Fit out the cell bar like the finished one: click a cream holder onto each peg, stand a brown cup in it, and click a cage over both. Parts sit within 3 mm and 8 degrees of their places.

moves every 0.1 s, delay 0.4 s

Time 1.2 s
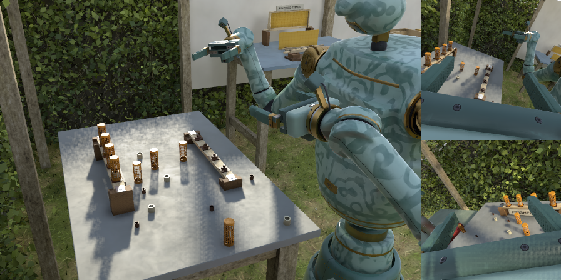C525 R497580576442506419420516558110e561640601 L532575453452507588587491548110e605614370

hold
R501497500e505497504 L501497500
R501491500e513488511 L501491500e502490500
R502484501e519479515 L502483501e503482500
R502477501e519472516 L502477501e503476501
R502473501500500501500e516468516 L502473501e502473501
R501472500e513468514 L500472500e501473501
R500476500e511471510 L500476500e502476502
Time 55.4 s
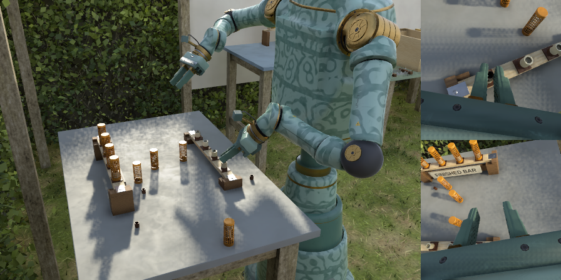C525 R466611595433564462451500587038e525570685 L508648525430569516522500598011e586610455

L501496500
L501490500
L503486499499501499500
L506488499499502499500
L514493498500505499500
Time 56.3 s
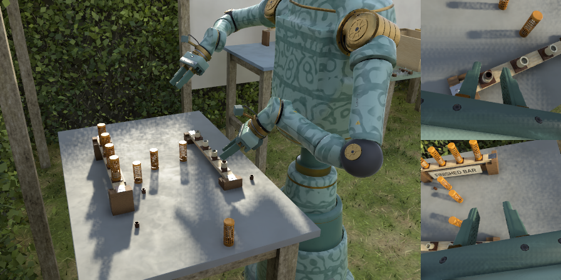C525 R466611595433564462451500587038e525570685 L509644524431570516523500597032e585609454

L525521498500509499500
L514519499500505499500
L506516499
L502512499
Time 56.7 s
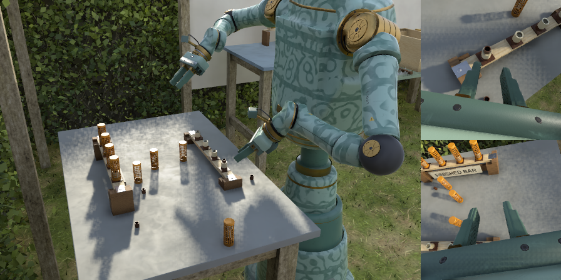C525 R466611595433564462451500587038e525570685 L522647523435571527538500592032e594602446

L501506500
hold
hold
L500506501
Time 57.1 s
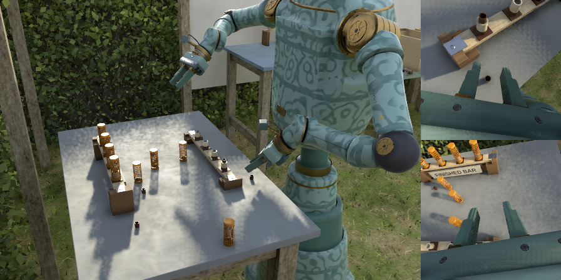C525 R466611595433564462451500587038e525570685 L529655522438572532546500589032e599600443

L500512501
L500512501
L500509500
hold
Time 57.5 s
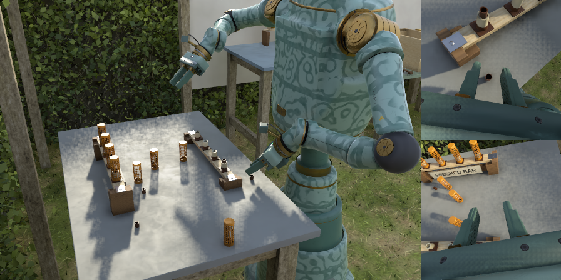C525 R466611595433564462451500587038e525570685 L530657522438572532546500589032e599600443

hold
hold
L500500500500501500477
hold
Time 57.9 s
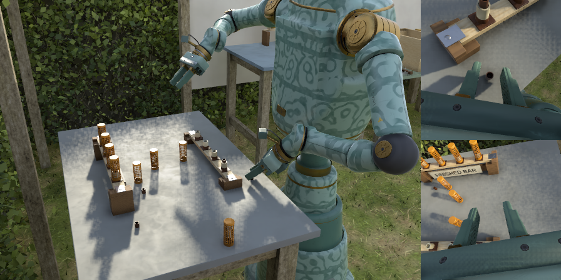C525 R466611595433564462451500587038e525570685 L530661522438572532546500589032e599602445

hold
hold
L500494500
L499483501499500500497
L494473504
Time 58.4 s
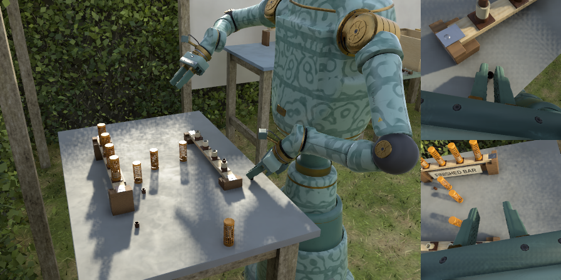C525 R466611595433564462451500587038e525570685 L530662522439572533547500588011e599602445

L486468511
L477468518
L470470523500500499500
L465473525
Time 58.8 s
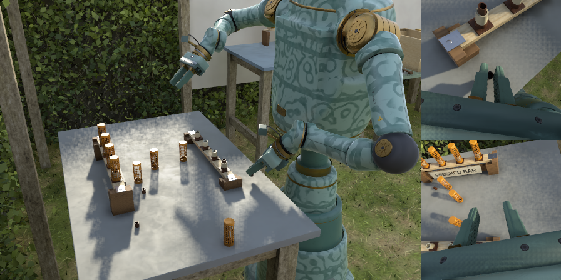C525 R466611595433564462451500587038e525570685 L529657523439572532547500588011e598601444

L462478527
L463486527500500499500
L467494525
L475502519
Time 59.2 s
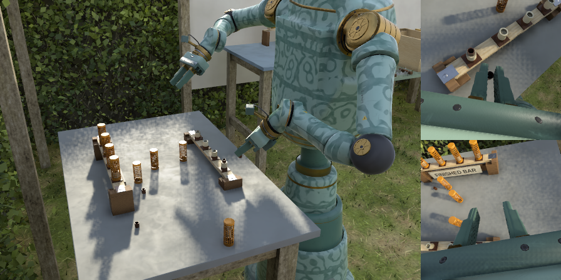C525 R466611595433564462451500587038e525570685 L519644531439572532547500588011e587603447

L485508511499500500500
L493512505
L497513502
L500511500e506505503
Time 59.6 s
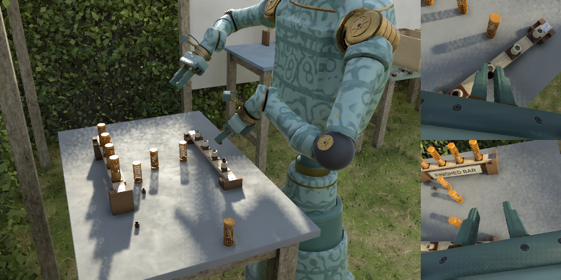C525 R466611596433564462451500587038e525570685 L504639542440573532547500588011e570607458

L501505500
hold
L500500500
hold
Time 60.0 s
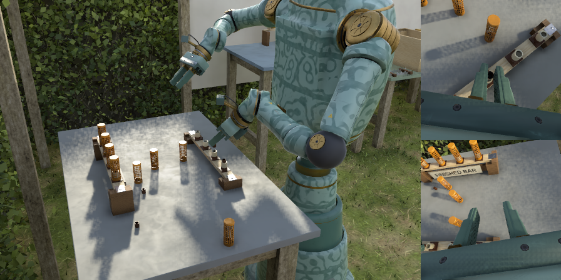C525 R466611595433564462451500587038e525570685 L501644544440574531547500588011e567608463

L501502500
L501506500
L501507500
L501505500
L500503500
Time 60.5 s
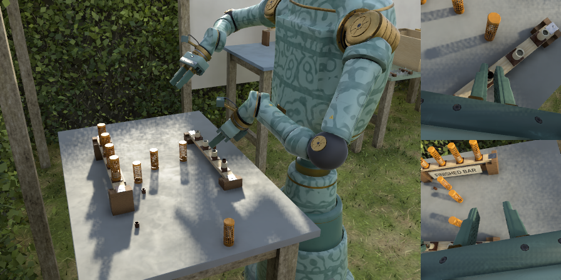C525 R466611595433564462451500587038e525570685 L501645544440574531547500588011e568609463

L500502500
L500503500
L499503500
L500503499
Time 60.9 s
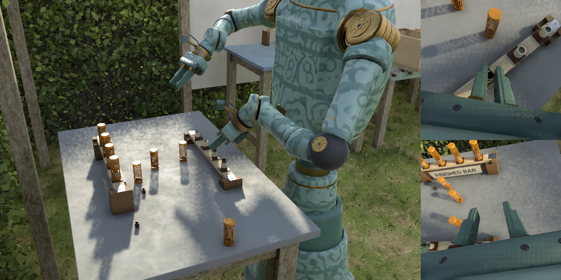C525 R466611595433564462451500587038e525570685 L501648544440574531547500588011e569610463

L500503499
hold
L500502500
hold
